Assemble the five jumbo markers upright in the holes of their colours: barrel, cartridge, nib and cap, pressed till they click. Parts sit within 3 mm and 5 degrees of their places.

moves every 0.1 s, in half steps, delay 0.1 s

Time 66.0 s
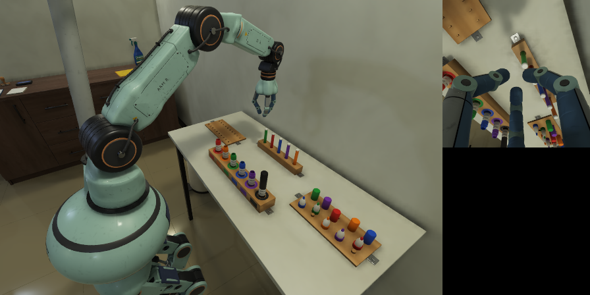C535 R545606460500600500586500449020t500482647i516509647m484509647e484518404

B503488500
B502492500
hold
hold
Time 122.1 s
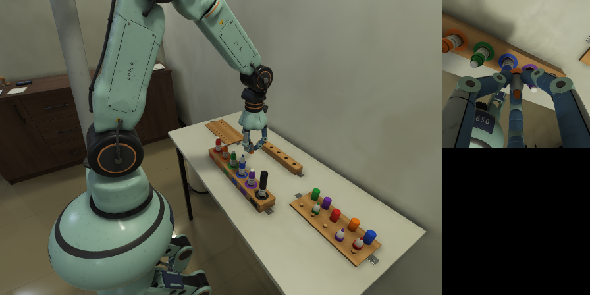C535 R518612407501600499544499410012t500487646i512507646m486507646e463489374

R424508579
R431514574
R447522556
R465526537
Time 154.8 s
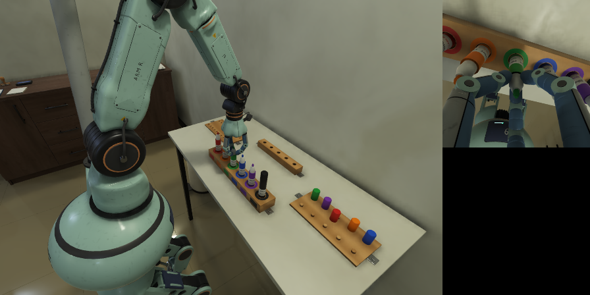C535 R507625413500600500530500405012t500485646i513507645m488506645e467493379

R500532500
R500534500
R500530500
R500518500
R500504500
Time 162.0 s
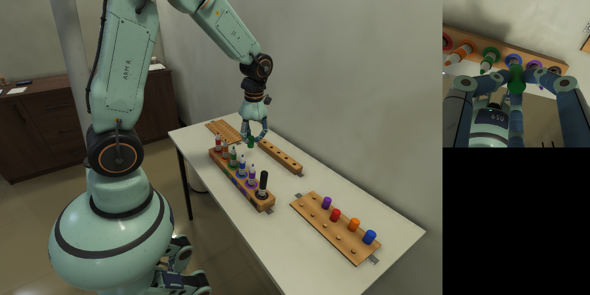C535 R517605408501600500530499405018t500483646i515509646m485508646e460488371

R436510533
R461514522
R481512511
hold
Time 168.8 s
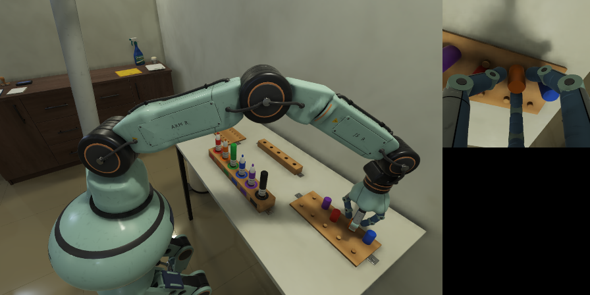C535 R596642343500600500530500405029t500477647i520511646m480511646e517542351

Rt500505500i496498500m504497500
Rt500504500i496498500m504497500
Rt500502499i496498498m504497498
Rt500507496i490494494m510494494
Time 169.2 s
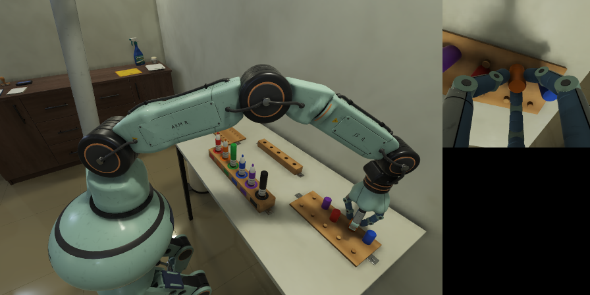C535 R596642343500600500530500405021t500483647i517510647m483509647e517542351

Rt500512494i485491491m516491491
Rt500512494m516492491
R500498500
R500486500
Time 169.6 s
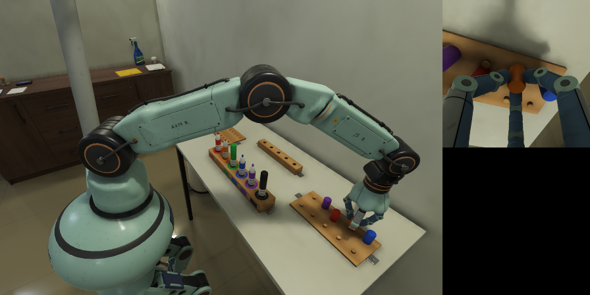C535 R596642343500600500530500405018t500483646i515509646m484508646e517542351

R498470502
R489444510
R476424519
R460420534500498500500
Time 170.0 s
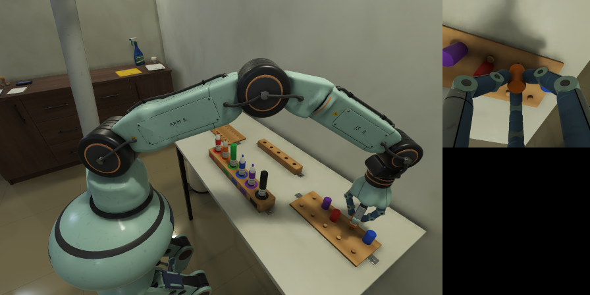C535 R595633345500600500530500405018t500484646i515509646m485509646e514533352

R446424546
R439426553500498500500
R437432555500496502500
R435434555
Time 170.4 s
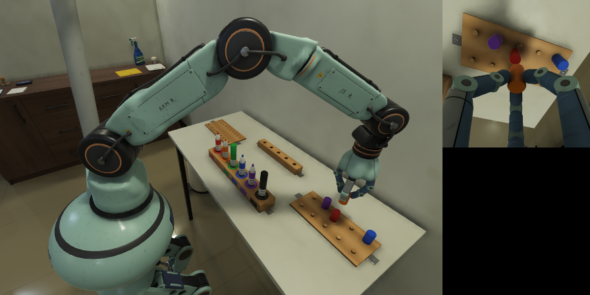C535 R583617354501600499532499405018t500484646i515509646m485509646e502515358

R434436560500498502500
R430446560500496502500
R424460565i487491493
R421478569500496502500
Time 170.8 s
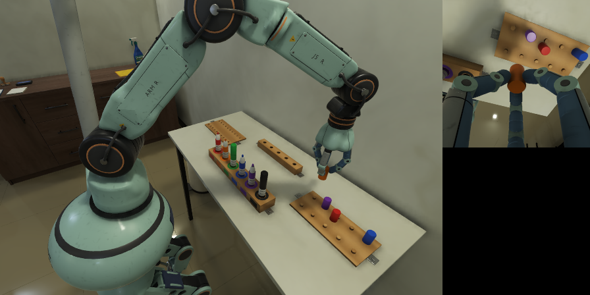C535 R568604367500600500534499406018t500484646i515509646m485509646e487502363

R419492570500496502500
R419498570500496502500
R419500570502496500500
R419500570502496500500
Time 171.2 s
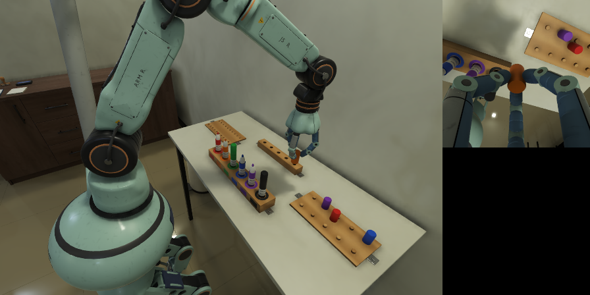C535 R551602383500600499537499407018t500484646i515509646m485509646e475494368

R417500572500496502500
R417500572
R419500570500496502500
R417500570
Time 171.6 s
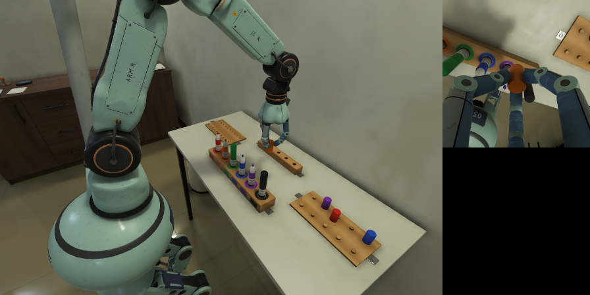C535 R533602398501600499539499408018t500484646i515509646m485509646e465489370

R417500570500496502500
R419500570502496502500
R421502571502496502500
R423508569
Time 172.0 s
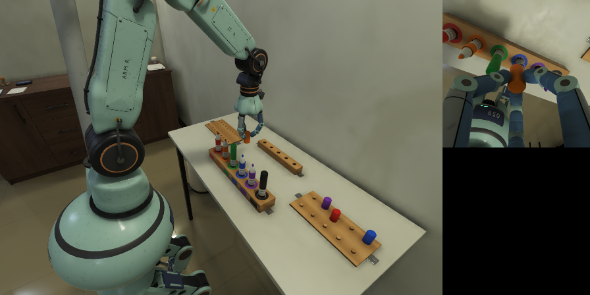C535 R515602414501600500542499409018t500484646i515509646m485509646e458487372

R424516565500496502500
R444522548
R466524531
R486516514
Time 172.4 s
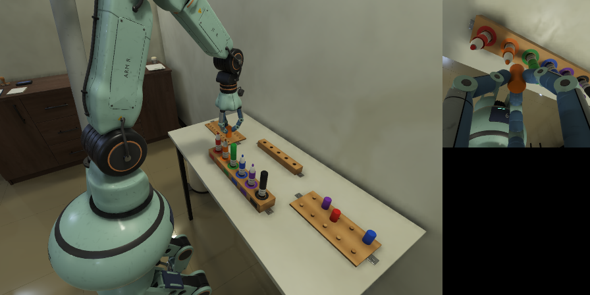C535 R501606426500600499544499410018t500484646i515509646m485509646e457488376

R495506505
hold
hold
R500508500
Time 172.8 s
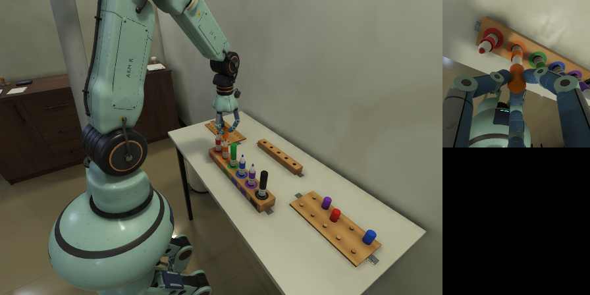C535 R499607427500600500544500410018t500484646i515509646m485509646e457488376

R500516500
R500520500
R500522500
R500528500
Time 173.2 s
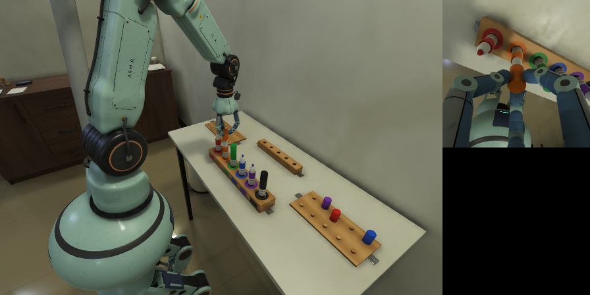C535 R499611427500600500544500410018t500484646i515509646m485509646e459489378

R500532500
R500530500
R500524500
R500514500
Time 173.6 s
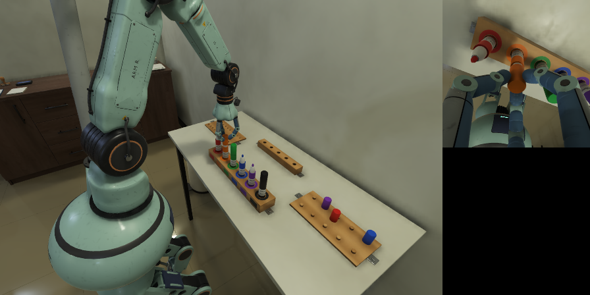C535 R499617427500600500544500410018t500484646i515509646m485509646e461491381

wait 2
Rt500509496i490493495m512495495
R500500500t500503499i497497499m504498499
Rt500499500i501500500m499500500
Rt500497500i503501500m497501500
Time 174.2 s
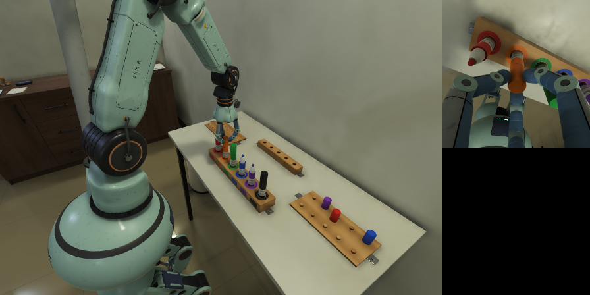C535 R499618427500600500544500410020t500483646i516509646m484509646e462491381

Rt500495500i504502500m496502500
R500498500t500491500i507505500m493505500
R500486500i506504500m494504500
R500472500t500500501i499500500m501500500
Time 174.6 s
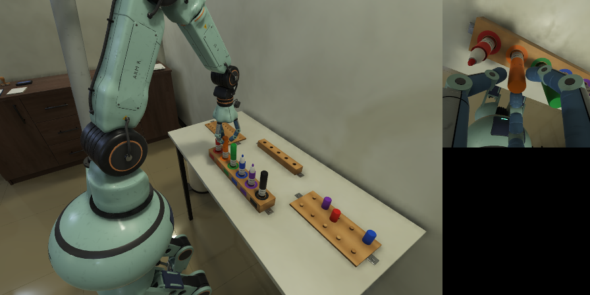C535 R499617427500600500544500410035t500474646i522513646m478513646e461491381

R503462495t500503500m503498500
R513460488
R534472469m501499500
R556490450
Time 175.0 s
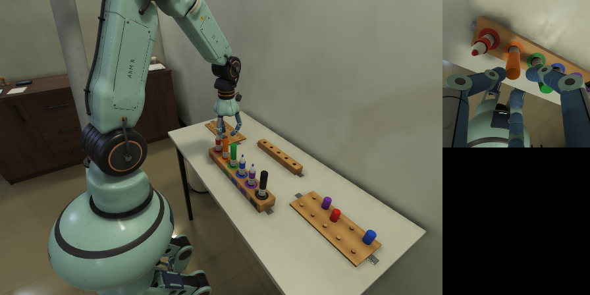C535 R503609424500600500544500410029t500477646i519511646m481511646e458488376

R572498436
R579500429
R581500428
R581502426
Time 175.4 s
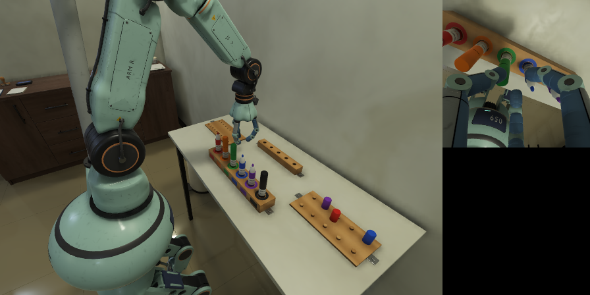C535 R519609409499600500544501410029t500477646i519511646m480511646e464490373

R581502426500500498500
R581500426
R581500426
R581500426
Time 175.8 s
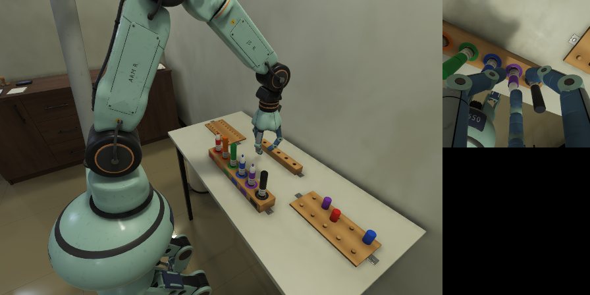C535 R537609393499600501544501410029t500477646i519511646m480511646e472493370

R581500426
R583500426
R583500426
R581500426
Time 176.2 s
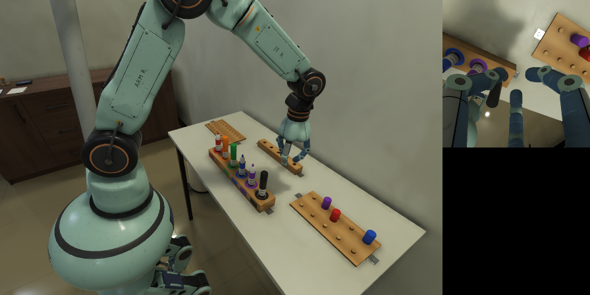C535 R555609377499600500544501410029t500477646i519511646m480511646e483498366

R581500426
R583502426
R579510429
R579520429
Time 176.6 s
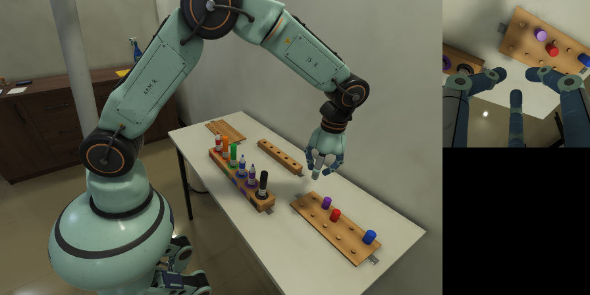C535 R572610360499600500544500410029t500477646i519511646m480511646e495508360

R575536431
R572550434
R568560438
R565564443
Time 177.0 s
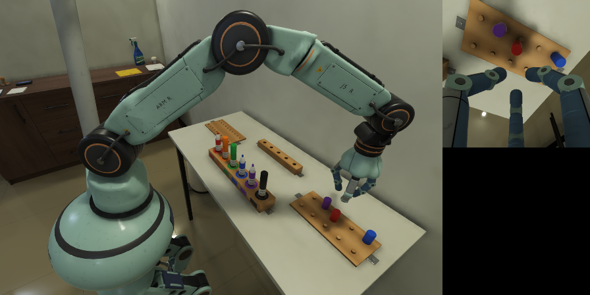C535 R588620346499600500544501410029t500477646i519511646m480511646e508523353

R565566443
R563564445
R549552457
R530538472
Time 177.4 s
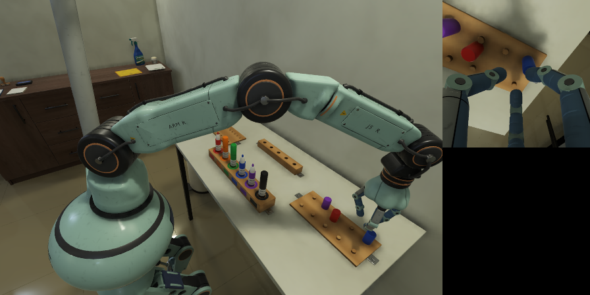C535 R600633334499600500544500410029t500477646i519511646m480511646e518545346

R514518488
hold
hold
R500500500
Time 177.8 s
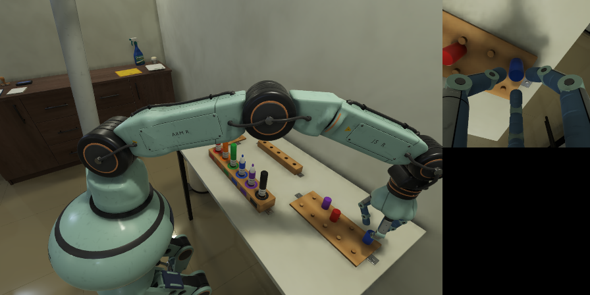C535 R602635333500600500544500410029t500477646i519511646m480511646e519548344

hold
R500506500
R500512500
R500524500
R500530500
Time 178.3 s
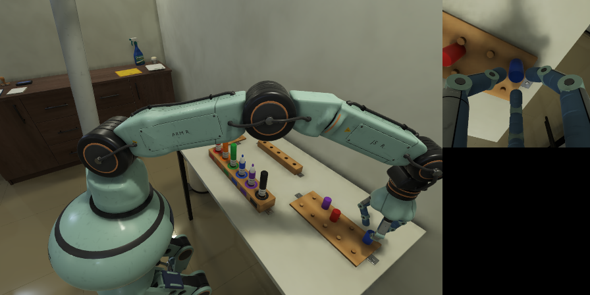C535 R602637333500600500544500410029t500477646i519511646m480511646e520550344

R500526502
R500516500
R500508500
hold
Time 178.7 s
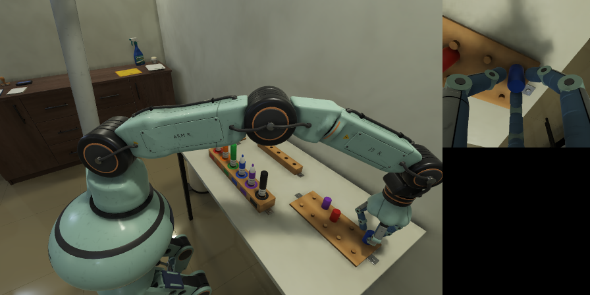C535 R602642333500600500544500410029t500477646i519511646m480511646e520552344

hold
Rt500504500i497498500m504498500
hold
Rt500504500i497498500m504498500
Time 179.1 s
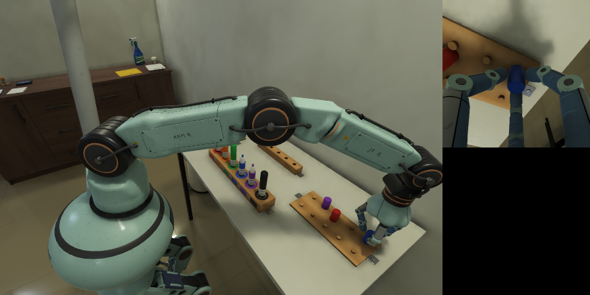C535 R602642333500600500544500410024t500480646i517510646m483510646e520552344

Rt500504500i497498500m504498500
Rt500504500i496498500m504498500
Rt500502499i496498498m504498498
Rt500507496i490494494m510494494
Rt500511494i485491491m516491490
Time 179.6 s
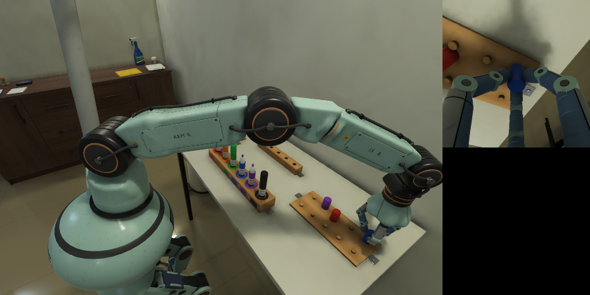C535 R602642333500600500544500410019t500482646i516509646m485509646e520552344

R500498500t500512494
R500484500
R496468503
R485442510
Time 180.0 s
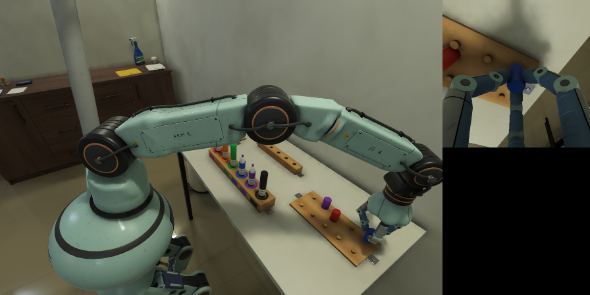C535 R602638333500600500544500410018t500483646i515508646m486508646e520549345

R471422522
R453418537500502500500
R440424547500504500500
R432426552500506500500
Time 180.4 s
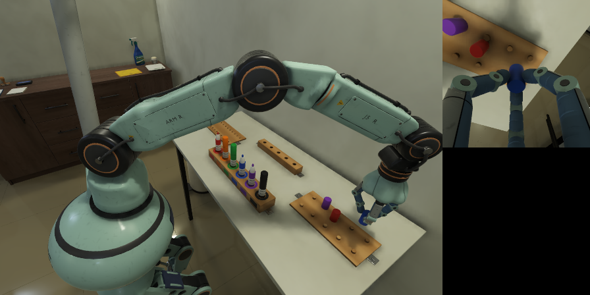C535 R593622340501600500543499410018t500483646i515508646m486508646e511528350

R431428554500506502500
R427434555500506502500
R423442559500506502500
R420460562500506502500
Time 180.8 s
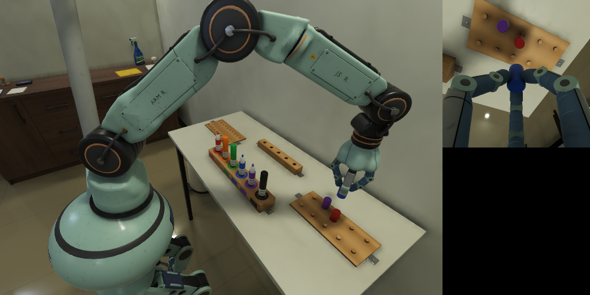C535 R577607352501600499539499408018t500483646i515508646m486508646e497509356

R416478566
R415490568500506502500
R411496569500508502500
R410500567500506502500
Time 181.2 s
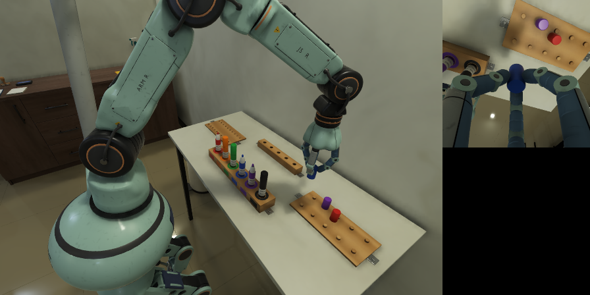C535 R558604367501600499534499406018t500483646i515508646m486508646e482498363

R413500569500506502500
R413500569502506502500
R411500569502506502500
R411500569500506502500
